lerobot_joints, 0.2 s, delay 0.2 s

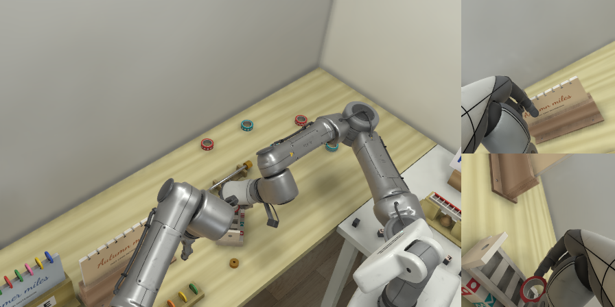R joints 75 65 -57 127 -127 86 -140, 557 -185 74, 25 -36 -90, 87 49 4, 23, tips 14 22 134, 17 73 135, 7 48 68, -11 46 60. L joints 100 64 -55 111 -96 98 -112, 526 127 272, 0 0 -100, -100 0 0, 43, tips 12 -10 134, 16 -92 135, 6 -47 80, -11 -44 72. Torso joints 499. Base. Camera 68 688 1321, 35 -60 -72, -82 -56 7
{"right_j1.pos": 74.7, "right_j2.pos": 65.0, "right_j3.pos": -57.3, "right_j4.pos": 127.2, "right_j5.pos": -126.8, "right_j6.pos": 85.6, "right_j7.pos": -140.3, "right_grip.pos": 22, "right_thumb_x.pos": 13.8, "right_thumb_y.pos": 21.6, "right_thumb_z.pos": 133.9, "right_index_x.pos": 16.6, "right_index_y.pos": 73.4, "right_index_z.pos": 135.4, "right_middle_x.pos": 6.7, "right_middle_y.pos": 48.4, "right_middle_z.pos": 67.9, "right_ring_x.pos": -10.8, "right_ring_y.pos": 46.3, "right_ring_z.pos": 60.0, "left_j1.pos": 99.9, "left_j2.pos": 63.8, "left_j3.pos": -54.8, "left_j4.pos": 110.9, "left_j5.pos": -96.3, "left_j6.pos": 97.6, "left_j7.pos": -111.7, "left_grip.pos": 42, "left_thumb_x.pos": 11.9, "left_thumb_y.pos": -10.0, "left_thumb_z.pos": 134.0, "left_index_x.pos": 16.2, "left_index_y.pos": -91.7, "left_index_z.pos": 135.4, "left_middle_x.pos": 6.3, "left_middle_y.pos": -47.0, "left_middle_z.pos": 80.2, "left_ring_x.pos": -10.7, "left_ring_y.pos": -43.9, "left_ring_z.pos": 71.7, "t1.pos": 499.5, "forward.pos": 0.0, "left.pos": 0.0, "turn_left.pos": 0.0}

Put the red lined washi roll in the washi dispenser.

{"right_j1.pos": 74.6, "right_j2.pos": 64.5, "right_j3.pos": -57.8, "right_j4.pos": 127.1, "right_j5.pos": -127.8, "right_j6.pos": 86.3, "right_j7.pos": -139.8, "right_grip.pos": 8, "right_thumb_x.pos": 13.8, "right_thumb_y.pos": 38.7, "right_thumb_z.pos": 130.5, "right_index_x.pos": 18.1, "right_index_y.pos": 57.5, "right_index_z.pos": 130.9, "right_middle_x.pos": 6.6, "right_middle_y.pos": 47.7, "right_middle_z.pos": 68.3, "right_ring_x.pos": -10.8, "right_ring_y.pos": 46.2, "right_ring_z.pos": 60.3, "left_j1.pos": 99.9, "left_j2.pos": 63.8, "left_j3.pos": -54.8, "left_j4.pos": 110.9, "left_j5.pos": -96.3, "left_j6.pos": 97.6, "left_j7.pos": -111.7, "left_grip.pos": 42, "left_thumb_x.pos": 11.8, "left_thumb_y.pos": -10.6, "left_thumb_z.pos": 133.9, "left_index_x.pos": 16.2, "left_index_y.pos": -92.2, "left_index_z.pos": 135.4, "left_middle_x.pos": 6.5, "left_middle_y.pos": -47.0, "left_middle_z.pos": 80.4, "left_ring_x.pos": -10.7, "left_ring_y.pos": -43.9, "left_ring_z.pos": 71.8, "t1.pos": 499.4, "forward.pos": 0.0, "left.pos": 0.0, "turn_left.pos": 0.0}
